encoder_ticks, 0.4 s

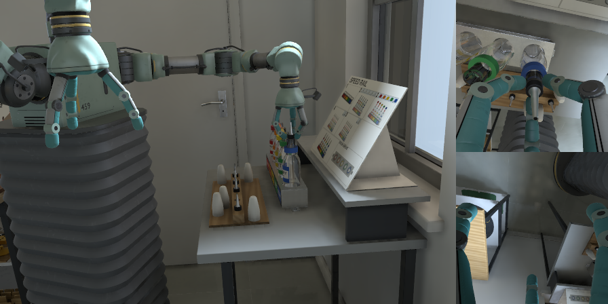R joints -14 134 15 116 -76 83 97, 378 -359 400, 0 0 -100, 0 100 0, 142, tips 0 -82 147, 71 41 147, -71 41 147. L joints 87 41 -85 74 -130 113 -33, 590 307 232, 0 0 -100, 87 -49 0, 26, tips 0 24 145, 15 -9 146, -18 -11 145. Torso joints 448. Base. Camera 828 -875 516, -35 90 -27, 94 34 -7
1888,3568,2221,3371,1185,2990,3153,142,0,-82,147,71,41,147,-71,41,147,3037,2514,1085,2891,566,3332,1672,26,0,24,145,15,-9,146,-18,-11,145,448,0,0,2048

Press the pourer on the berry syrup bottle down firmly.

1889,3568,2220,3371,1185,2990,3153,142,0,-82,147,71,41,147,-71,41,147,3037,2515,1086,2893,566,3332,1673,53,0,35,146,29,-17,147,-29,-18,146,448,0,0,2048
